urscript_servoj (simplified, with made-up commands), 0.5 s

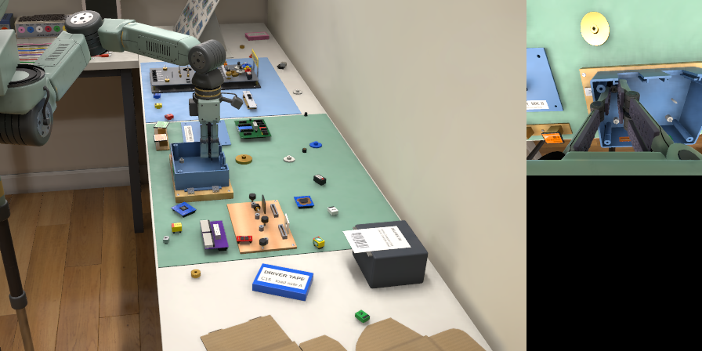R joints -74 105 85 115 74 88 -40, 649 109 834, 0 0 -100, -3 -100 0, 11. Torso joints 568. Base. Camera 521 -1390 1578, 16 86 -48, 99 -17 2
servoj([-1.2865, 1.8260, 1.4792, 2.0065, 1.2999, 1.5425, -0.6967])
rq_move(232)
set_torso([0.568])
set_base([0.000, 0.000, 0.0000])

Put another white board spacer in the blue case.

servoj([-1.2795, 1.8181, 1.5022, 2.0107, 1.3176, 1.5332, -0.7028])
rq_move(237)
set_base([0.000, 0.000, 0.0001])
